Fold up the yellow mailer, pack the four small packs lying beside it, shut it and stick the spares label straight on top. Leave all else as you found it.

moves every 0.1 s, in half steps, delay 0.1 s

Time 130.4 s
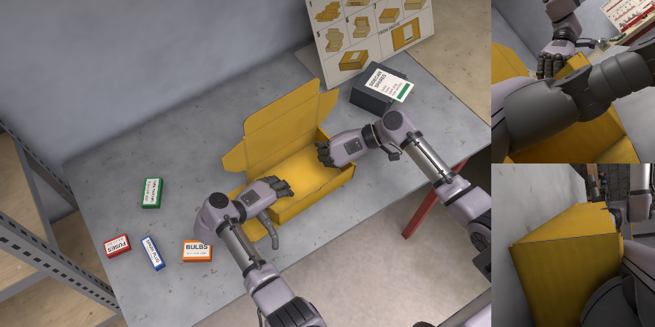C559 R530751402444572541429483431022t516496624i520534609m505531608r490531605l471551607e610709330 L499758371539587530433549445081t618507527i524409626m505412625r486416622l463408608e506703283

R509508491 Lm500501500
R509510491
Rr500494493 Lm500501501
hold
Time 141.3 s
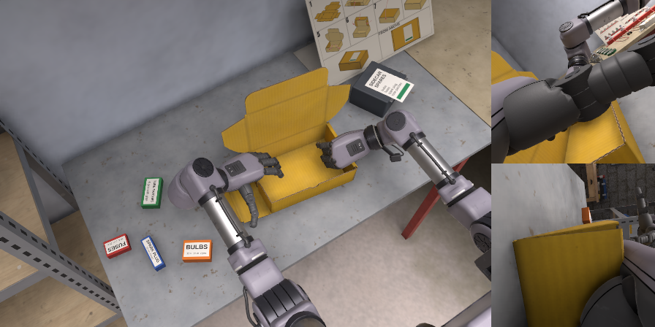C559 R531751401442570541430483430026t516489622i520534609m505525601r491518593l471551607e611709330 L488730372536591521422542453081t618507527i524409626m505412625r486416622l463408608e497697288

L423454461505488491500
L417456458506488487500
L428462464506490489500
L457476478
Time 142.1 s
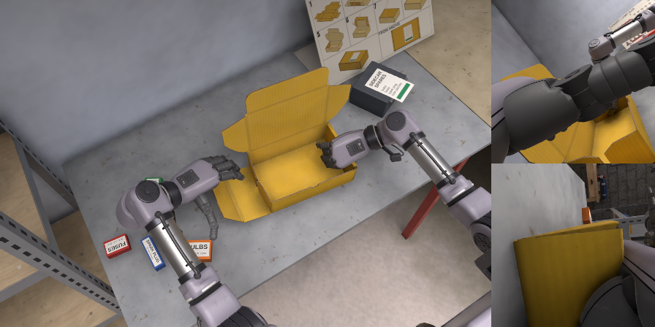C559 R531751402442570541430483430026t516489622i520534609m505525601r491518593l471551607e611709330 L469718363540587530430550448081t618507527i524409626m505412625r486416622l463408608e482694277

hold
R497504495 L501502496500498500500 B500501498
R493504493502498502500 L497502490 B501502495
R489504488501496504500 L495502479500496500500 B503504490
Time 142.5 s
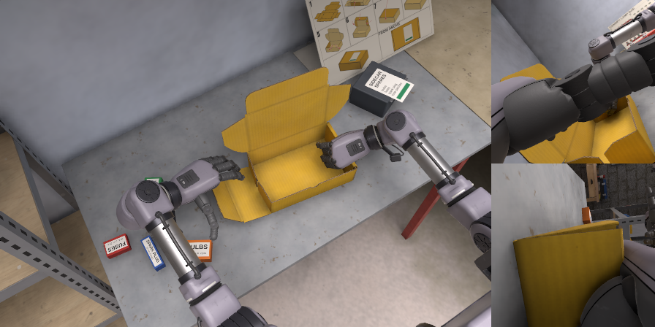C559 R531751402442570541430484430026t516489622i520534609m505525601r491518593l471551607e610709329 L469718363540587530431550448081t618507527i524409626m505412625r486416622l463408608e482694277

R486504486501494504500 L493500475500494500500 B504505485
R482504483501492504500 L494500469500492500500 B505507482
R480504483502492502500 L494500467500492500500 B505508480
R480504481502492502500 L492502467500492500500 B506508480
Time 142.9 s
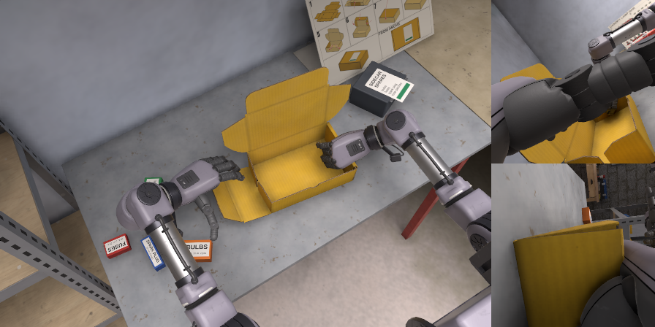C559 R531751401442570541430483430026t516489622i520534609m505525601r491518593l471551607e608709329 L469718363540587530431550448081t618507527i524409626m505412625r486416622l463408608e479696274

R480504483501492504500 L492502469500492500500 B505507481
R486504486501494504500 L496500471500494498500 B505506483
R487504488501494504500 L497500477500496498500 B503505486
R489504490 L498500486500496500500 B502504490
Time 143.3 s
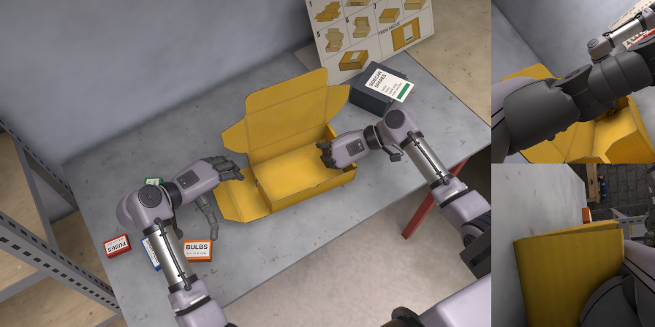C559 R531751401442570541430484430026t516489622i520534609m505525601r491518593l471551607e605708327 L469718363540587530431550448081t618507527i524409626m505412625r486416622l463408608e473697271

L499502492
hold
hold
hold
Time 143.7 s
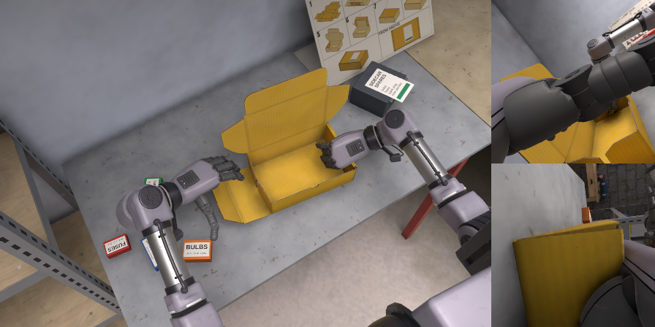C559 R531751401442570541430483430026t516489622i520534609m505525601r491518593l471551607e604708327 L469718363540587530431550448081t618507527i524409626m505412625r486416622l463408608e472698269

R500504498500500500500
R499508496
R497514494
R497518494
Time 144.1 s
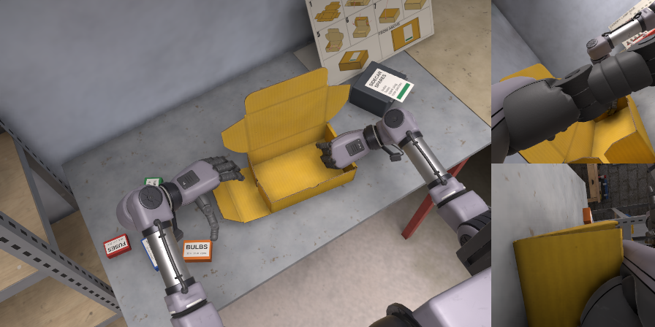C559 R531751401443571541430484430026t516489622i520534609m505525601r491517593l471551607e603708327 L469718363540587530431550448081t618507527i524409626m505412625r486416622l463408608e472698270

R497522492
R497522492r500495492
R497522492
R497522492
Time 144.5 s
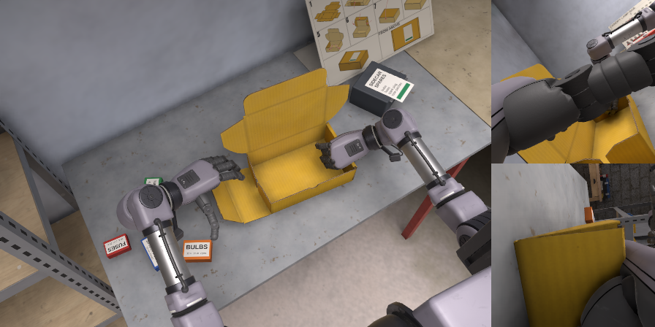C559 R531752401444572541430485430026t515489622i520534609m505525601r491517592l471551607e602708327 L469718363540587530431550448081t618507527i524409626m505412625r486416622l463408608e472698270

hold
hold
Lt500501503
Lt494508528i500496500m500497500r500499500
Lt475514558i501491500m500492500r499494501l499497499
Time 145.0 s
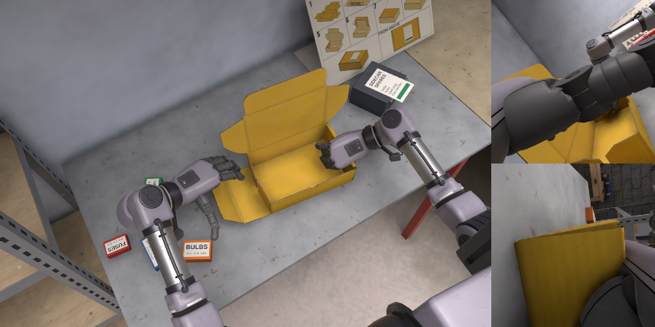C559 R531752401444572541430486430026t515489622i520534609m505525601r491517592l471551607e602708327 L469718363540587530431550448082t618508529i524409626m505412625r486416622l463408608e472698270

Lt448512573i501490500m500486500r499489501l499494497
Lt421501564i501490499m500485500r499485500l498492496
Lt424491539r499484499l498493496
Lr499490499
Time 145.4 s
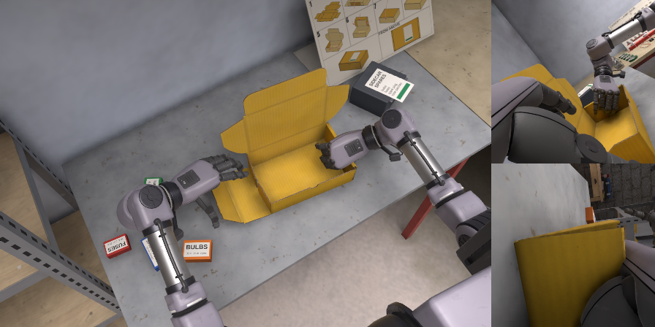C559 R531752401444572541430486430026t515489622i520534609m505525601r491517592l471551607e602708327 L469718363540587530431550448096t551521615i526396625m505396626r485402623l462404606e472698270

Lr500495499l499494497
Lt492498501
R497522492 L489510507503502496500r500499500
R497524492 L470534526505508491500
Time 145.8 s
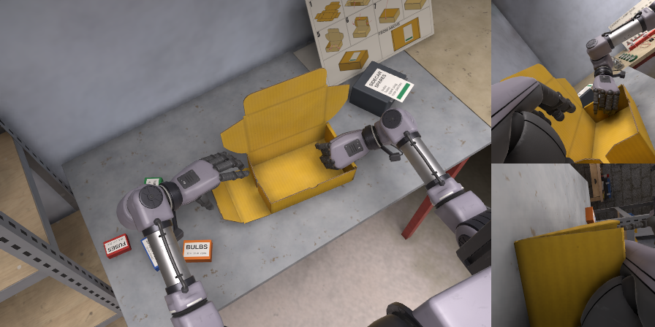C559 R531752401444572541430486430026t515489622i520534609m505525601r491517592l471551607e602708327 L469719364541586530431551449096t515513623i526395625m505394625r484394621l460398603e471697271

L463558533510512485500
L475576519512510484500
L497582504510506483500
L520576505508502487500
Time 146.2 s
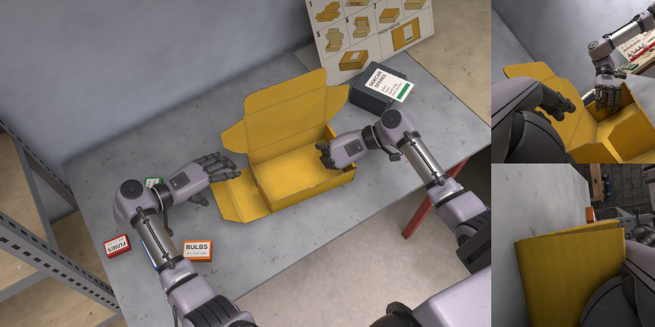C559 R531752401445572541430486430026t515489622i520534609m505525601r491517592l471551607e602708327 L465732369552578534434562458096t515512623i526395625m505394625r484393622l460398603e470692284

L535560513508500489500
L541554514505500491500
L539540513505500491500
L535522513
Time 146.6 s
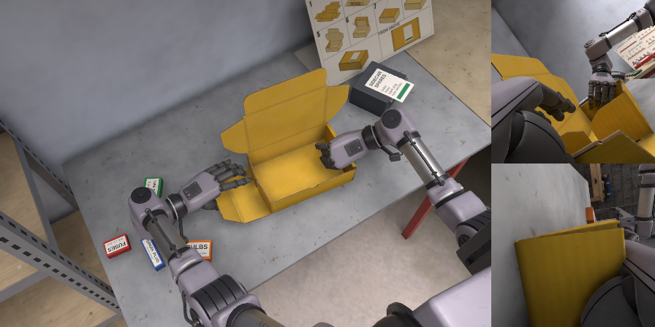C559 R531752401445573541430486430026t515489622i520534609m505525601r491517592l471551607e602708327 L473743373559572537439570461096t515512623i526395625m505394625r484393622l460398603e474690292

L529504510500500498500
L525490507500502498500
L521474507502506498500
L527458512503512496500
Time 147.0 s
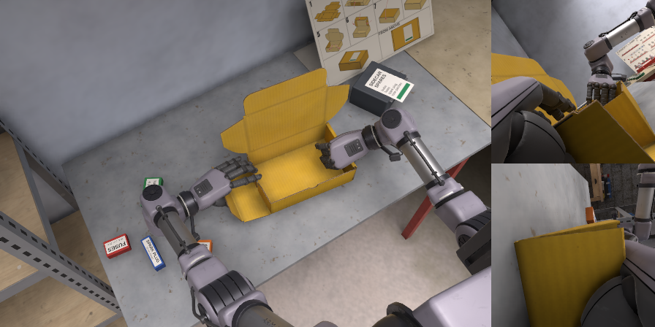C559 R531752401445573541430486430026t515488622i520534609m505525601r491517592l471551607e602708327 L477742375560571537440571463096t515513622i526395625m505394625r484393622l460398603e476692292

L536450515505514491500
L544450518509512481500
L546456516514508472500t501496502
L544472516516502468500
